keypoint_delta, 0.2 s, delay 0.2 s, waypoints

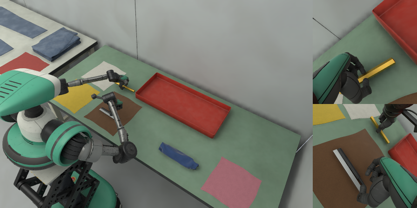R -248 1211 968, -5 97 -22, 20 22 95, 15, tips 17 26 106, 17 68 108, 6 44 74, -10 40 66, -21 39 59. L -204 1260 1253, 2 100 1, -48 2 -88, 5, tips 18 -32 107, 18 -59 108, 6 -45 62, -10 -43 55, -22 -42 51. Base. Camera 1274, 2 76 65, 100 -3 0

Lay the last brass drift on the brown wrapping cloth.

R519490458524505509506502521t500500501i500499500m500500500r500500500l500500500 L498495498504500506500499498t500493496i502510493m500500500r500500500l500500500 B500501500
